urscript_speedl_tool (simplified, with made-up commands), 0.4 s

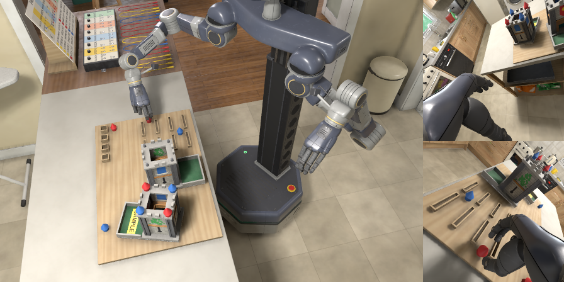R -328 1150 1140, 1 100 0, 35 -1 -94, 38, tips 15 20 124, 24 73 125, 6 74 125, -10 40 66, -21 39 60. L 287 940 716, 0 100 0, 74 0 67, 96, tips 15 12 123, 21 -106 124, 4 -106 125, -13 -107 122, -28 -104 102. Base. Camera 1219, -3 77 64, 100 3 0

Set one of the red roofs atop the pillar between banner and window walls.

right: speedl(in_tool([-0.002, -0.002, 0.079, 0.03, -0.02, 0.00]), a=5)
right: rq_move(152)
right: set_thumb([0.000, 0.000, 0.000])
right: set_index([0.000, 0.000, 0.000])
right: set_middle([0.000, 0.000, 0.000])
right: set_ring([0.000, 0.000, 0.000])
right: set_little([0.000, 0.000, 0.000])
left: speedl(in_tool([0.000, 0.000, 0.000, 0.00, 0.00, 0.00]), a=5)
left: rq_move(0)
left: set_thumb([0.000, 0.000, 0.000])
left: set_index([0.000, 0.000, 0.000])
left: set_middle([0.000, 0.000, 0.000])
left: set_ring([0.000, 0.000, 0.000])
left: set_little([0.000, 0.000, 0.000])
set_base([0.000, 0.000, 0.000])
